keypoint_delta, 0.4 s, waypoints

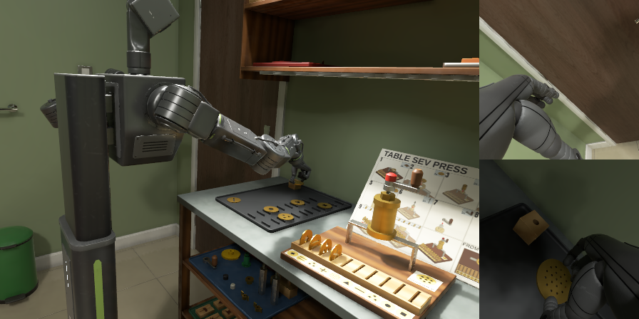R 265 405 1270, -2 100 -3, 74 4 67, 30, tips 13 11 91, 13 70 92, 6 38 53, -9 36 47, -18 35 43. L -458 152 1560, 16 94 29, -44 34 -83, 81, tips 13 10 103, 18 -89 104, 3 -90 105, -11 -90 102, -24 -88 86. Base. Camera 1304, 1 24 97, 100 -6 0

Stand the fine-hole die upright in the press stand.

R504500494511501512489500492t499506498i502490497m500500500r500500500l500500500 L505495493500500501500499500 B500410500
